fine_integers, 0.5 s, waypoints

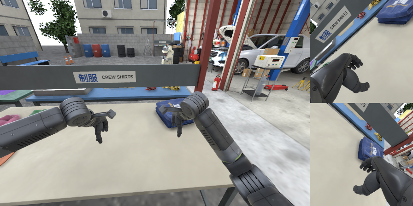R 561 -154 992, 0 0 -100, 100 0 0, 60, tips 15 9 125, 21 84 126, 4 84 125, -13 84 121, -27 86 109. L 560 196 982, 0 0 -100, -100 0 0, 60, tips 15 -10 124, 21 -84 125, 4 -84 125, -13 -84 122, -27 -86 109. Base. Head -5 25. Camera 117 -7 1384, 87 -8 -48, -9 -100 1
56058,-15415,99231,22136,22235,26,5986,1468,943,12455,2144,8417,12580,413,8440,12547,-1253,8435,12144,-2743,8629,10920,56008,19631,98160,22195,-22222,-35,5954,1483,-958,12412,2099,-8379,12519,403,-8445,12518,-1272,-8429,12166,-2737,-8649,10898,0,0,0,-858,4373

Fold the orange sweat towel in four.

56053,-15457,99226,22135,22232,22,5976,1513,875,12389,2147,8411,12583,438,8477,12515,-1250,8450,12143,-2788,8630,10899,56006,19602,98168,22194,-22220,-31,5976,1490,-958,12393,2042,-8373,12496,390,-8423,12474,-1276,-8356,12230,-2730,-8605,10914,720,15155,-3,-843,4480
